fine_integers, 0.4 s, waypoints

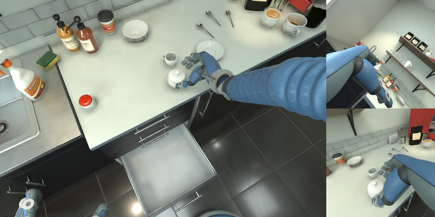R 870 -338 992, 55 33 -77, 51 -86 0, 102, tips 27 12 198, 42 139 200, 11 140 200, -19 64 106. L 683 273 1152, 65 -76 -9, -75 -61 -24, 154, tips 26 17 196, 37 -167 198, 7 -168 200, -22 -169 194. Camera 517 62 1714, 35 -27 -90, -64 -77 -2
86964,-33797,99229,-26958,-7373,-9754,10156,2674,1188,19808,4157,13906,19966,1082,13961,19956,-1861,6448,10611,68303,27340,115222,17459,-10826,17902,15360,2644,1730,19638,3710,-16705,19850,702,-16767,19956,-2208,-16859,19365

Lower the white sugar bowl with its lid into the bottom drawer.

88917,-32769,94575,-26978,-7349,-9843,10551,2666,902,19806,4157,14006,19966,1164,14084,19954,-1863,6441,10712,68272,27338,115247,17433,-10833,17929,15360,2642,1729,19639,3711,-16703,19851,702,-16764,19956,-2209,-16859,19365
